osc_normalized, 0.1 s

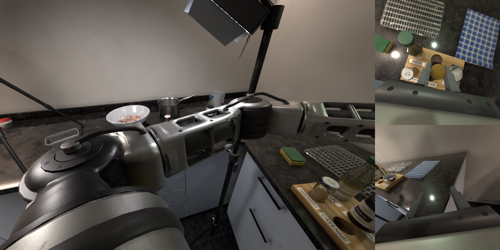R 224 -562 131, 95 4 -31, 5 -100 0, 62. L 594 -85 198, 45 -21 -87, -42 -91 0, 31. Base. Head 55 32. Camera 92 73 477, 49 69 -53, 82 -57 0

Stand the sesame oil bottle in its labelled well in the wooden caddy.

[0.000, 0.000, 0.000, 0.000, 0.000, 0.000, -0.13, 0.076, -0.051, -0.005, 0.001, 0.005, -0.025, 0.51, 0.000, 0.000, 0.000, 0.000, 0.000]
